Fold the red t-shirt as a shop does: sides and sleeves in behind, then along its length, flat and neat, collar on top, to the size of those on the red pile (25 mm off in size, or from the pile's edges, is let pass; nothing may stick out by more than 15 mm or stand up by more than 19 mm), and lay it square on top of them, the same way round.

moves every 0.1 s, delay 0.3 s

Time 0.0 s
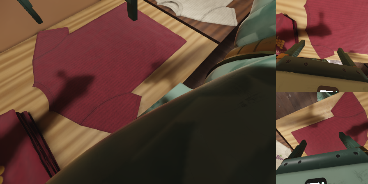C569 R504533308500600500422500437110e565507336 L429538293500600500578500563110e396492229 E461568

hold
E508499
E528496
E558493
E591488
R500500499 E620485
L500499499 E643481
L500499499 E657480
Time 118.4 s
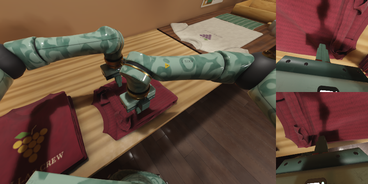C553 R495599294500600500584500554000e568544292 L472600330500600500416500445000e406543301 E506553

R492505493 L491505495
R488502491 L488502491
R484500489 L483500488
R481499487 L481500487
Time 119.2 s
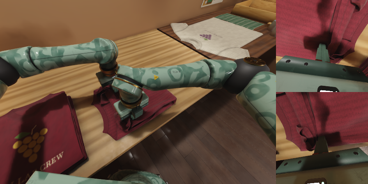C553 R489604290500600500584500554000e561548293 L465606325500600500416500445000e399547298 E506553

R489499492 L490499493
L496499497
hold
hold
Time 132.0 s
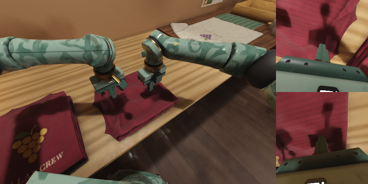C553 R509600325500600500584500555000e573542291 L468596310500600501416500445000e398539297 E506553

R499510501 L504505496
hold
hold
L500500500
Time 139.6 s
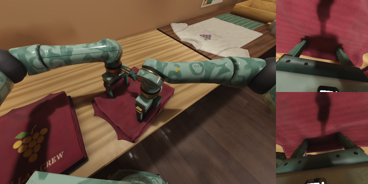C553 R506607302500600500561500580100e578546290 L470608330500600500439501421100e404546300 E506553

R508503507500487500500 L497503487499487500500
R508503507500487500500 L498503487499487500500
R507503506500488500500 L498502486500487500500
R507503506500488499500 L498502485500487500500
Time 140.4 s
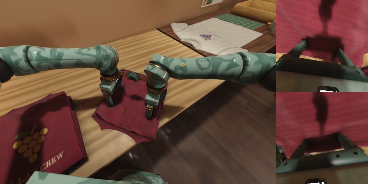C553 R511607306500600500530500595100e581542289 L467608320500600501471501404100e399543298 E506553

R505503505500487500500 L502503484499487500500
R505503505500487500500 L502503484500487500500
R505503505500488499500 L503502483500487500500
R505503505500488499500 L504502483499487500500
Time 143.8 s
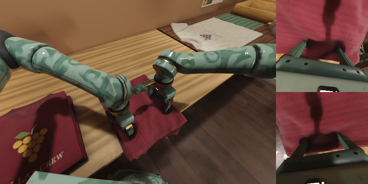C553 R518607311500600500445500583100e585536288 L480608286500600500555500417100e412536304 E506553

hold
L500503498
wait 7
R501502499 L500502498
R501499499 L500498498
R501494499 L501494498
R501488499 L501488499
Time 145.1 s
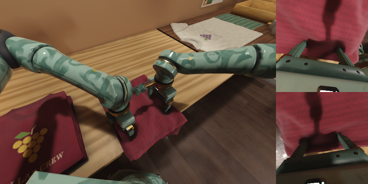C553 R518607311500600500444500583100e585535288 L480608285500600500556500417100e413535304 E506553

R500482500 L500482499
R500476500 L499476500
R500471500 L499472500
R500465499 L500466499
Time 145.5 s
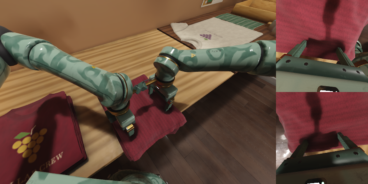C553 R518603311500600500444500583100e585534287 L480604285500600500556500417100e413533303 E506553

R500463500 L500463499
R500475500 L500475499
hold
L500500500
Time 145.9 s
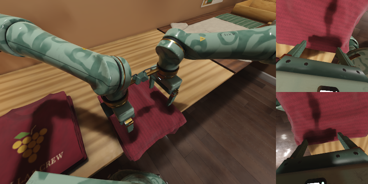C553 R518590311500600500444500583100e586527286 L480592285500600500556500417100e412524302 E506553

R500500500
hold
hold
hold
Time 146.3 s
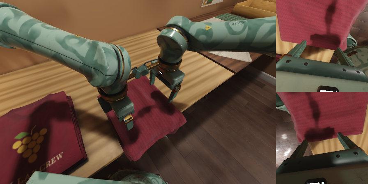C553 R518586311500600500444500583100e586523285 L480587285500600500556500417100e411519301 E506553

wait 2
L500500499
hold
B499498502
B496495506
L500500499 B492489512
B488484518
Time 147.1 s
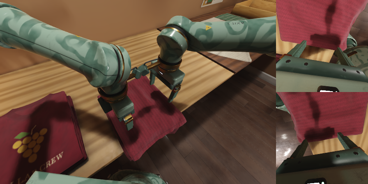C553 R518586311500600500444500583100e586523286 L480588285500600500556500417100e411519301 E506553

B484478523
R500499499 B480474528
B477469534
B475465538
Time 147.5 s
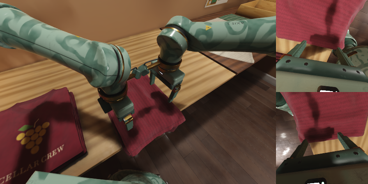C553 R518586311500600500444500583100e586523286 L480588285500600500556500417100e411519302 E506553

B473461542
B470458545
B468456548
B467453551
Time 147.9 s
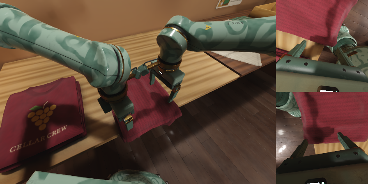C553 R518586311500600500444500583100e586523286 L480588285500600500556500417100e411519304 E506553

B466451552
B465451553
B465450554
B466450553
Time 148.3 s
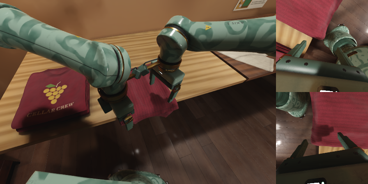C553 R518586311500600500444500583100e586523286 L480588285500600500556500417100e411519305 E506553

B466452552
B467454550
B468455549
B470458546
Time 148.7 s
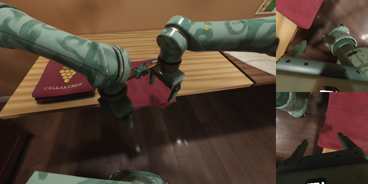C553 R518586311500600500444500583100e586523286 L480588285500600500556500417100e411519305 E506553

B472461542
B475465537
B478469533
B481474529
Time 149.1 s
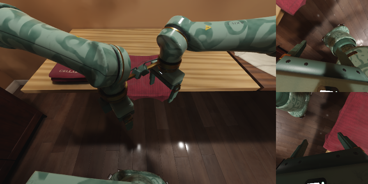C553 R518586311500600500444500583100e585523286 L480588285500600500556500417100e411519304 E506553

B484478524
B487484518
B491489512
B496494506
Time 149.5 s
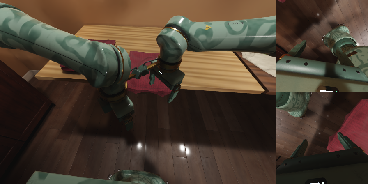C553 R518586311500600500444500583100e586523286 L480588285500600500556500417100e411519303 E506553

hold
hold
hold
hold
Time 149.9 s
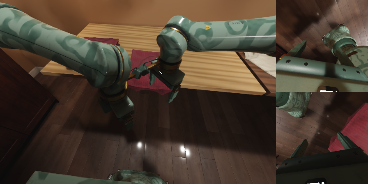C553 R518586311500600500444500583100e586523286 L480588285500600500556500417100e411519301 E506553

hold
hold
R506501500503500504500 L497500513505504498500
R513502501506501508497 L494501526510508496497
R517503501508501509500 L493502531512510495500
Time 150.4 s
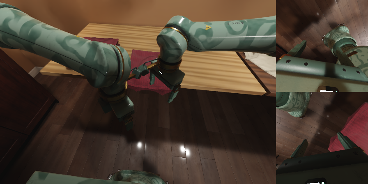C553 R518586311500600500444500583100e586523286 L480588285500600500556500417100e411519301 E506553

R517504501508501509497 L493502531512511495500
R515504502507501509500 L493502530512511495500
R515504502507501509500 L493502529512510495496
R515504502507501509500 L494503527513510495500
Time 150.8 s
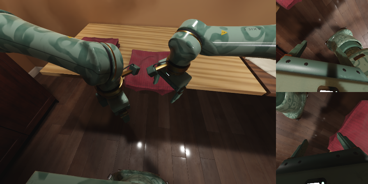C553 R523587311491599507445489583097e595526281 L478588293505599510548506413097e405522299 E506553

R514505502508501509497 L494503525513510494500
R513505503508501510500 L494503523512510495500
R512505502507501509500 L495504522512510495497
R512505502507501509500 L496504520512510495500
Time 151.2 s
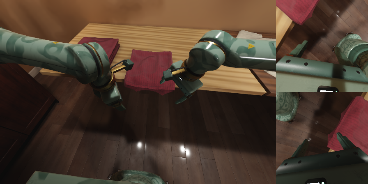C553 R529589312479596518448473581095e607531273 L475590306515596525535519408093e396530296 E506553

R511506503508501509500 L495504517512510494500
R511505503508502510500 L496504515513511494500
R510505503508501510497 L497504514514511494500
R509506504509501511500 L497505514514511494500
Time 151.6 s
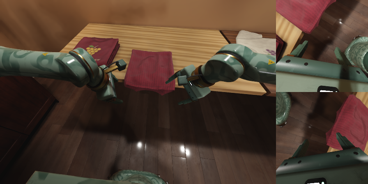C553 R535591314466590529454458578092e617538263 L473592315527589538523532408090e387538291 E506553

R509507504509501511500 L496505513513511494500
R509507503509501511500 L496506512513511494500
R509507503508501510500 L497507511514512494500
R509508503508502510500 L497508511514512494500
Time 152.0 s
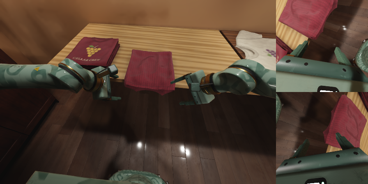C553 R539594316455580540463442573089e623544252 L472594322541577548512548413090e379545283 E506553

R509509504509502511500 L497508511513511494500
R509509503509501511500 L497508509513511494500
R509509503509501510500 L498509508513512494500
R508509504509501510500 L498509507514512493500
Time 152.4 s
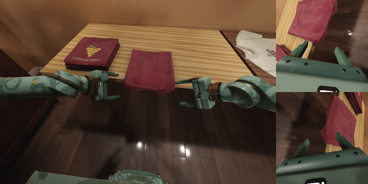C553 R543597317444566550474429565089e627548243 L470597327555564554503563423090e372550275 E506553

R508509504508501511500 L497510506514511493500
R507510504508501511500 L498510504513511494500
R507510504509502510500 L499511503513512494500
R506510504509501510500 L499511502513512494500
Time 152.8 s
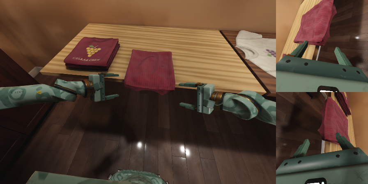C553 R546602319436550558486418555089e629551236 L469601331569548554497577436090e370554269 E506553

R506510503508501510500 L498511500512511494500
R504506502506500507500 L498507500508506496500
hold
hold
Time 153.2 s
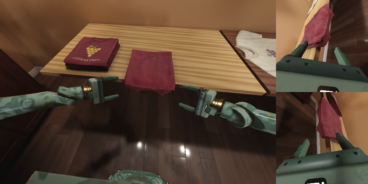C553 R549606321431533565500411545089e628552237 L468606332581532549494588453090e370562265 E506553

L500499499500500500500
R499500500500501499504 L501500500501500500503
R496502505505502498500 L505502505506499500500
R493503510511503498504 L509505511511497499506
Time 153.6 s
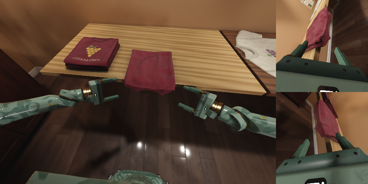C553 R550608321429525566505409540089e628554238 L468608332585525546495591460090e371567264 E506553

R492504513513503498500 L512506513513496499500
R492504513514504497503 L511505513513496499503
R491502513514504497500 L511503513514496499500
R491501513513504498500 L511502513513496499500
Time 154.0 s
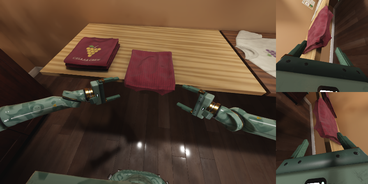C553 R549609324431521570504406533097e627558239 L470609335584521549495594467097e373572263 E506553

R490500513508502499500 L512501512508497499500
R490500513503501499500e492506513 L513500511
R490499514 L514500510
R489499514 L514500510
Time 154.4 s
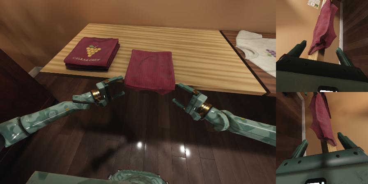C553 R545610329436510576502401514100e622567241 L475611340582510556498599485100e381586259 E506553

R489500513 L514500510
R490500513 L514499510
R489500514 L514500510
R489499513 L513499510
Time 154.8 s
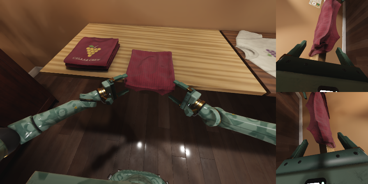C553 R541610335436508577501401512100e619569247 L481611345581508557499599488100e387590263 E506553

R494499508 L509500506
R498499502
L500499499
hold
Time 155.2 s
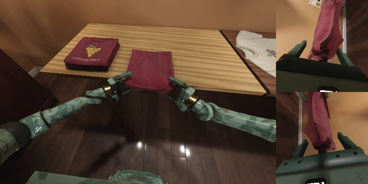C553 R536610341436508577502401512100e615572251 L486611349581508557499599488100e392591268 E506553

R500500500
hold
R500497499500500500492 L500498499500500500492
R500493499 L500496499
R500491499500500500487 L500494498500500500490
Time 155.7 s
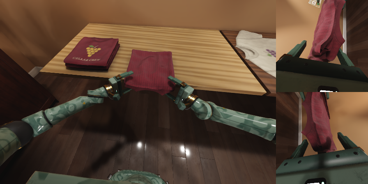C553 R536610342436508577502401512100e615572252 L487611350581508558499599488100e393591268 E506553

R500493498 L499495497
R500496497500500500494 L499497496500500500494
R499497497 L499497494
R499497497500500500490 L499497494501500500490
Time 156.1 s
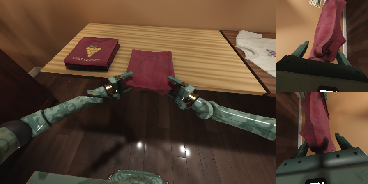C553 R536608341436508577501401512086e615571251 L487610349581508558499599488086e392590269 E506553

R500497496 L499497494
R500498496500500500490 L500498495500500500490
R499498496 L500498496
R499498497500500500487 L500498497500500500487
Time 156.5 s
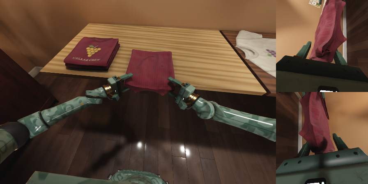C553 R535606340436508577501401512070e616571251 L487609347581508558498599488070e391590267 E506553

R500498497
L500499498
hold
hold
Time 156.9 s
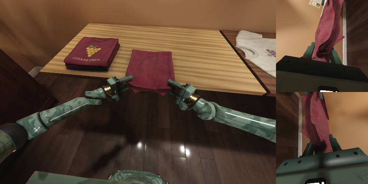C553 R535606339436509577501401512047e617571250 L487608346581508558498599488047e390590266 E506553

R499500499500500500487 L499499500500500500487
hold
R500499499 L500499499
hold
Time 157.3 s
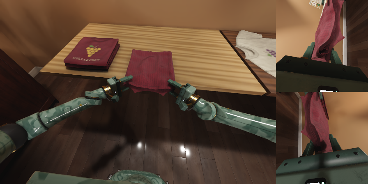C553 R535606339436509577501401512035e617571249 L487608345581508558498599488036e390590266 E506553

R500499499500500500491 L500499499500500500490
hold
L500500500
hold
R500500500501500500490 L500500500500500500490
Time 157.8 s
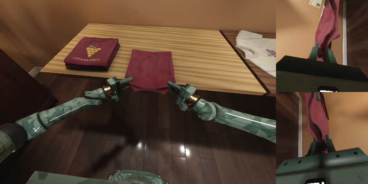C553 R535606338436509577501401512025e617571249 L487608345581508558498599488024e390590266 E506553

L500500499500500500490
R500500499500500500500
hold
R500500500500500500493 L500499500500500500493
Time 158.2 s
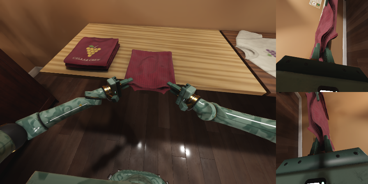C553 R535606338436508577501401512015e617571249 L487608345581508558498599488015e390590266 E506553

L500500500500500500493
R500501500
R500501499 L500501499
R500501499
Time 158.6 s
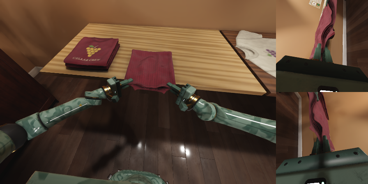C553 R535606338436508577501401512008e617571249 L487608345581508558498599488009e390590266 E506553

hold
hold
hold
hold
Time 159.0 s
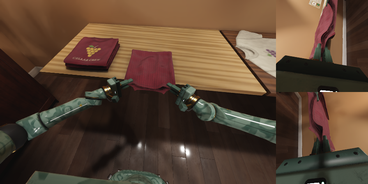C553 R535607338436508577501401512008e617571249 L487609345581508558498599488009e390590266 E506553

hold
R500494500496500500500 L500494500496500501500
R500489500491500501500 L500488500492500501500
R500483500489500501500 L500482500490500501500
R500482500489500501500 L500481499489501501500
R500480501490500501500 L500479500489501502500
R500478501489500502500 L500477500489500502500
